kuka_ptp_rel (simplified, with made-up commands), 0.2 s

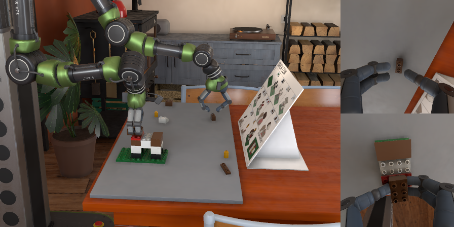R joints 8 -10 109 36 -101 89, 395 -214 95, 0 -8 -100, -3 -100 8, 25, tips 0 -19 126, 12 23 128, -12 23 128. L joints -7 24 58 -12 -51 -158, 644 166 47, -11 -3 -99, 98 18 -12, 25, tips 0 22 130, 12 -21 131, -12 -21 131. Torso joints 692. Base. Camera 606 -1503 610, -8 94 -33, 100 8 0

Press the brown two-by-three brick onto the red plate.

R: PTP_REL {A1 -0.14, A2 0.20, A3 1.64, A4 0.21, A5 -1.42, A6 1.21}
R: GRIP(9.7)
L: PTP_REL {A1 0.00, A2 0.01, A3 0.03, A4 0.01, A5 -0.05, A6 -0.01}
L: GRIP(25.6)
